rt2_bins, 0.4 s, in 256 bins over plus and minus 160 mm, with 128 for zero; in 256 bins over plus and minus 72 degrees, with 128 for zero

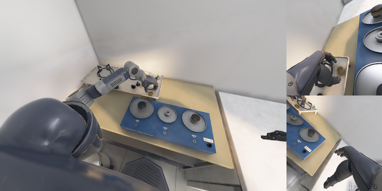R 368 -350 225, 0 0 -100, 94 34 0, 96, tips 15 -12 123, 21 106 124, 4 106 125, -13 107 122, -28 104 102. L 544 212 107, 3 -2 -100, -79 61 -3, 46, tips 14 -17 125, 24 -77 125, 6 -78 126, -10 -40 66, -22 -39 60. Base. Head 28 50. Camera 101 36 610, 57 30 -77, 47 -88 0

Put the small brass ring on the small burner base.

0 128 128 128 128 128 128 0 128 128 128 128 128 128 128 128 128 128 128 128 128 128 128 129 127 111 128 128 128 136 128 127 128 128 130 128 128 130 128 128 128 128 128 128 128 128 128 128 128 128
